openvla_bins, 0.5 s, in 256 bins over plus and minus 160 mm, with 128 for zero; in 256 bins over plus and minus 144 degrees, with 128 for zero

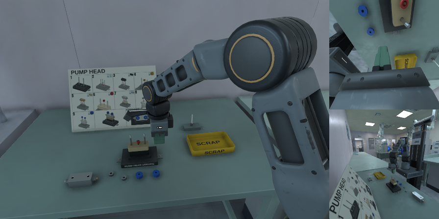R -20 106 663, 1 87 50, -10 -49 86, 0. Base. Camera 544, -2 -87 -49

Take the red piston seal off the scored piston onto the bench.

70 106 149 128 128 128 64 128 128 128
